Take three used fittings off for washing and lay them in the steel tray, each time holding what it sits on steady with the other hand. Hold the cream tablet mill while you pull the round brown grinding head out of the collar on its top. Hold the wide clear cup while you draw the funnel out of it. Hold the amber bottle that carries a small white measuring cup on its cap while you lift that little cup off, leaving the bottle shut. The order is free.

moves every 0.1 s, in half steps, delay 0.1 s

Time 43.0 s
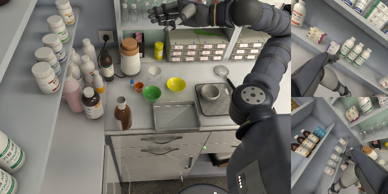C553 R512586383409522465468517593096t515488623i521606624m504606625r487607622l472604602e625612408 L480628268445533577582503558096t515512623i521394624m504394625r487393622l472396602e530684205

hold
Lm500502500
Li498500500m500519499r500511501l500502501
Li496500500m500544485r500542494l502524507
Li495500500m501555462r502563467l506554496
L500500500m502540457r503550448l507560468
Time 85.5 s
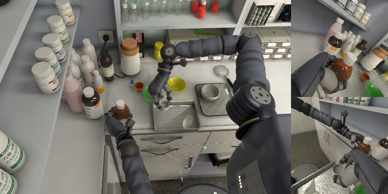C553 R527691385532586461423499436020t515522624i515569625m506545563r490543556l478541551e605636419 L480695377529544585595500468064t515487624i521408628m504409625r488410621l472409609e518667254

R552558514504476502500
R531554510503486499500e500504500
R513534505
hold
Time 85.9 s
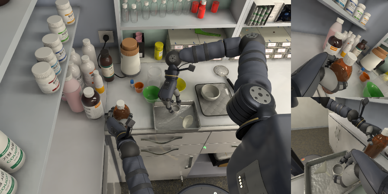C553 R539703389537587469436500423020t515522624i515569625m506545563r490543556l478541551e607636419 L480695377529544585595500468064t515487624i521408628m504409625r488410621l472409609e518666254

Lt501474495i499506501
hold
hold
R500502500
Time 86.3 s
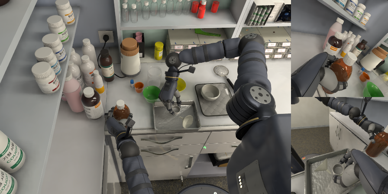C553 R539705389538587470436501423020t515522624i515569625m506545563r490543556l478541551e607636419 L480695377529544585595500468064t515487624i521407628m504409625r488410621l472409609e518666254

R503520504
R504538505
R503540504
R502530501
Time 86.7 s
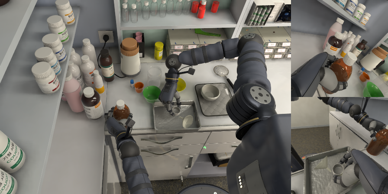C553 R539709389538587470436501423020t515522624i515569625m506545563r490543556l478541551e606636419 L480695377529544585595500468064t515487624i520407628m504409625r488410621l472409609e518666254

R502516501
hold
hold
Rt499508499i501492498 Lt500480497i500505501m501513499
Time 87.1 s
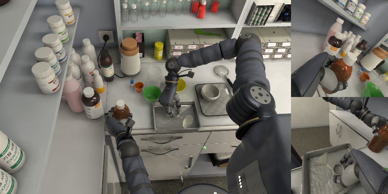C553 R540713390538587469436501423020t515522624i515569625m506545563r490543556l478541551e604637420 L480695377529544585595500468064t515487624i520407628m504409625r488410621l472409609e518666254

Rt500503500i501497500 Lt500493500i500502501m500504500r500501500
Rt500499500i500501500 Lt500501500i500499500m500499500r500499500l500499500
Rt500498500i500502500 Lt500502500i500499500m500498500r500498500l500498499
Rt500497500i499503500 Lt500502500i500498500m500496500r500496500l500497499
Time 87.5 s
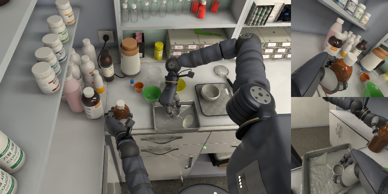C553 R540713390538587470436501423021t515521625i515570626m506545563r490543556l478541551e604637420 L479695377529544585595500468068t515489625i521405627m504409626r488410621l472409608e517666254

Rt500496500i500504500 Lt500503500m500496500r500495500l500496498
Rt500496500i500507500m500499505r500498503l500500503 Lt500518499i500494498m500489500r500489500l500490496
Rm500500506l500499503 Lt500518499i500493498r500491500l499491496
Rm500500506r500498506l501498506 Lt500513499i500493498m500496499l499493497
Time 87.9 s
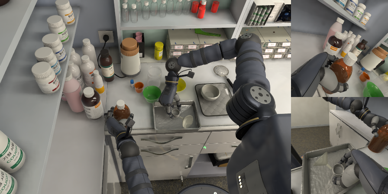C553 R540713390538587470436501423028t514517625i515575626m506545564r490543557l478541552e604637420 L480695377529544585595500468079t515496625i521403627m504402626r488403622l473406607e517666254

Rm500500505 Li500496499l499496498
Rm500499505l500500503 Li500497499m500501500
Rr500500502l500500502
Rr500500502 Li500501500
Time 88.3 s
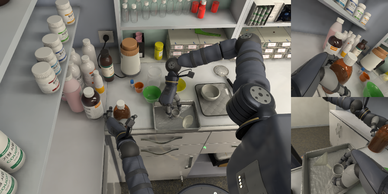C553 R540713390538587470436501423031t514516625i515578626m506544572r490541562l478540557e604637420 L480695377529544585595500468096t515509624i521395624m504398625r488398621l472398604e517666254

Rm500500501r500500502 Li500502501
Rr500500502l501500501
R500496500 L497498496t500503500i500496499m500496500r500496500l500498499
R496476503 L492490480l500497498
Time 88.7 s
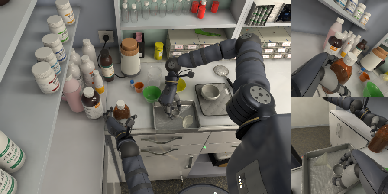C553 R540713390538587470436501423030t514516625i515578626m506544574r490541565l478539559e604637420 L480695377529544585595500468096t515509624i521398625m504398625r488398621l472398604e517666254

R493454505502500501500 L487478461e480492457
R482442520505504503500 L484466449502500501500r500499500l500499499e475486446
R471438537510510507500 L483454448504500505500
R460440554513516509500 L489434460508502511500
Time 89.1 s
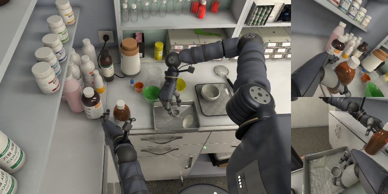C553 R538705392536588471435501424030t514516625i515578626m506544574r490541566l479539559e607636419 L477691370528544585595500468096t515512623i521396625m504394625r488394621l472398603e514665246

R453444563517520511500e500504500 L499414477510502519500e486484463
R449446566518520512500 L505402487513502523500e482472470
R449444566518520512500 L509400487513504523500e483470473
R450442564517522511500 L511400488514504521500e484466475
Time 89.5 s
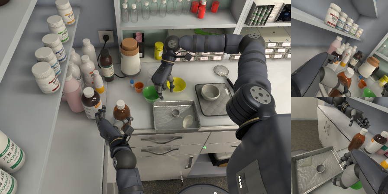C553 R526691407523595478424504435030t514516625i515578626m506544574r490541566l479539559e606636419 L476671364523541588593517468096t515512623i521396625m504394625r488393621l472399604e510660236

R451442562517522511500 L515400490516504520500e484462480
R451442562517522511500 L515400492516504520500e485462485
R449442561517522511500 L514402496515504519500e485456490
R449444561515524510500 L509406496513504518500e486454492
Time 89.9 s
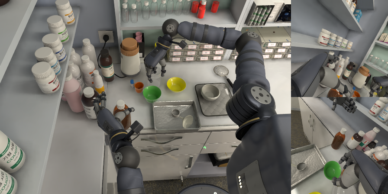C553 R515680419513598486415504448030t514516625i515578626m506544574r490541566l479539559e603635420 L479651362520535591589533468096t515512623i521396625m504394625r488393621l472399604e508653233

R448446563516524508500 L506414497510504515500
R447448565516526508500 L504432497509504509500
R446452567514526508500 L503450499508504506500
R446458571514526508500 L501474498
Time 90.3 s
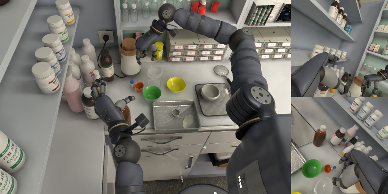C553 R503668433505600495406503465030t514516625i515578626m506544574r490541566l479539559e596633422 L480633361519531593584545468096t515512623i521396625m504394625r488393621l472399604e505645231

R445466573515526506500 L500492500
R448476572513526505500
R452484569512524504500
R461492556508518502500
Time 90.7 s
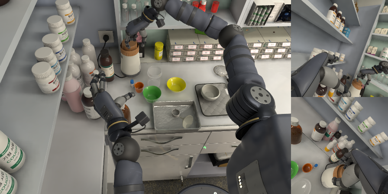C553 R491660449500600504401501484030t514516625i515578626m506544574r490541566l479539559e585630424 L480629361519529594583547469096t515512623i521396625m504394625r488393621l472399604e505643232

R472498540506512501500
R487500520504506500500
hold
hold
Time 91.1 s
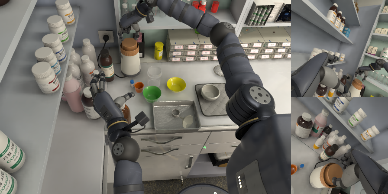C553 R485659458500600508400500494030t514516625i515578626m506544574r490541566l479539559e577628424 L480629361519529594583547469096t515512623i521396625m504394625r488393621l472399604e505643232

hold
R500502500
Rt500494501i500508500m500501505r500500502
Rt499477499i502525495m499510521r500500513l500499506
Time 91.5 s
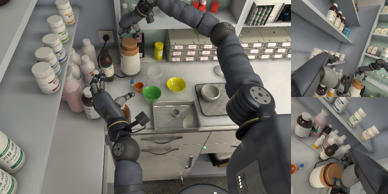C553 R485659458500600508400500494030t514516625i515578626m506544574r490541566l479539559e577628424 L480629361519529594583547469096t515512623i521396625m504394625r488393621l472398604e505643232

Rt499462492i504537490m497544539r497524542l499505528
Rt500460484i506540483m498577529r495564545l494539544
Rt499471484i503526487m499574509r498581524l490579522
Rt499485488i502514491l491575497
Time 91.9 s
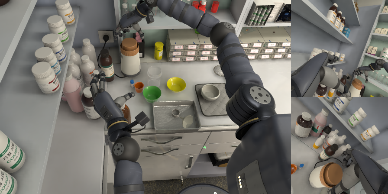C553 R485659458500600508400500494096t514473615i520622613m504602616r486582615l475560601e577628424 L480629361519529594583547469096t515512623i521396625m504394625r488393621l472398604e505643232

Rt501494494r502526492l495546479
Rm500504498r501514493l501512489
Rr500509495l501505494
Lm500506500r500502501
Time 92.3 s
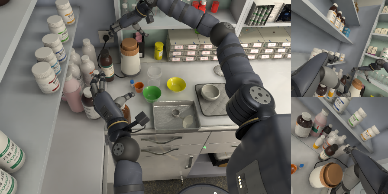C553 R485659458500600508400500494096t515464606i521630607m504630608r488628607l470621588e577628424 L480629361519529594583547469096t515512623i521396625m504394625r488393621l472398604e505643232

Li497498499m500527495r500522501l500504502
Li495498499m501551476r501554486l503533504
Lm502552455r502559460l507559485
Li497499499m502531461r502539447l506553458
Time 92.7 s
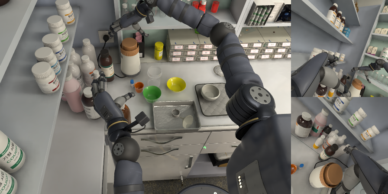C553 R485659458500600508400500494096t515464606i521630607m504630608r487631605l469625583e577628424 L480629361519529594583547469087t515512623i518395624m504425618r488421621l473409608e505643232

Lm501510478r501512465l505526455
Lt500501500m501502493r501502487l501504474
Lm500501494r500500498l500500493
Lr500500498l501500498
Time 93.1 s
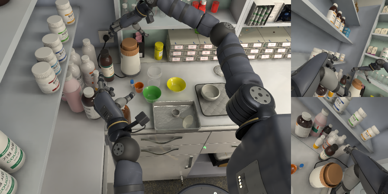C553 R485659458500600508400500494096t515464606i521630607m504630608r487631605l469625583e577628424 L480629361519529594583547469071t515512623i515395623m506456579r490460571l479462564e505643232

Lm500500497r500500498l500500498
Lr500500498
Lr500500498
Lr500500498l500499499
Lr500500498
Ll500499499
